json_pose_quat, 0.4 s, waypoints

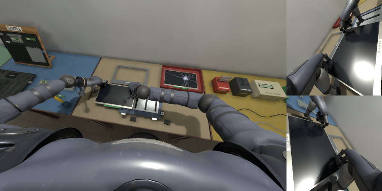R 450 108 42, 10 5 -99, 81 58 11, 33, tips 14 13 109, 15 79 109, 6 43 74, -10 40 66, -21 39 60. L 467 343 44, 8 -6 -100, -70 70 -10, 33, tips 14 -14 108, 16 -80 108, 6 -44 74, -10 -40 66, -21 -39 60. Base. Head 5 62. Camera 114 6 649, 47 4 -88, 9 -100 0
{"right": {"position": [0.450, 0.108, 0.042], "rotation": [0.030, 0.455, 0.889, 0.046], "gripper": 0.033, "thumb": [0.014, 0.013, 0.109], "index": [0.015, 0.079, 0.109], "middle": [0.006, 0.043, 0.074], "ring": [-0.010, 0.040, 0.066], "little": [-0.021, 0.039, 0.060]}, "left": {"position": [0.467, 0.343, 0.044], "rotation": [0.024, -0.382, 0.923, -0.044], "gripper": 0.033, "thumb": [0.014, -0.014, 0.108], "index": [0.016, -0.080, 0.108], "middle": [0.006, -0.044, 0.074], "ring": [-0.010, -0.040, 0.066], "little": [-0.021, -0.039, 0.060]}, "base": [0.000, 0.000, 0.000], "head": [0.085, 1.083]}

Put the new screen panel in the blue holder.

{"right": {"position": [0.438, 0.014, 0.043], "rotation": [0.025, 0.458, 0.888, 0.047], "gripper": 0.029, "thumb": [0.022, 0.017, 0.106], "index": [0.015, 0.079, 0.108], "middle": [0.006, 0.044, 0.074], "ring": [-0.010, 0.040, 0.065]}, "left": {"position": [0.456, 0.239, 0.044], "rotation": [0.021, -0.385, 0.921, -0.049], "gripper": 0.030, "thumb": [0.021, -0.017, 0.107], "index": [0.016, -0.080, 0.109], "ring": [-0.010, -0.041, 0.066]}}
